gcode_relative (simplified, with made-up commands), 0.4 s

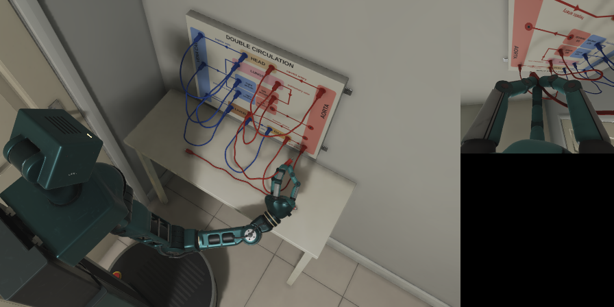R 541 -235 228, 76 39 52, -52 85 11, 7, tips 0 -10 152, 11 6 151, -11 6 151. Base. Camera 30 -455 1262, 37 33 -87, 64 -76 -2

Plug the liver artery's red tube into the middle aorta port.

G91 G1 X38.4 Y3.5 Z-29.2 A-16.3 B14.7 C3.3 S0.0
